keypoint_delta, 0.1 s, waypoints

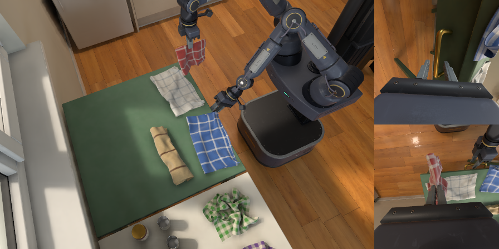R -14 879 884, 0 100 0, 41 0 -91, 4. L 91 1141 686, -65 71 -29, -65 -71 -28, 36. Base. Camera 1867, -3 88 48, 100 3 0

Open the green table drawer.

R500500500499500504503500495 L492506498504505501499498499 B500500500
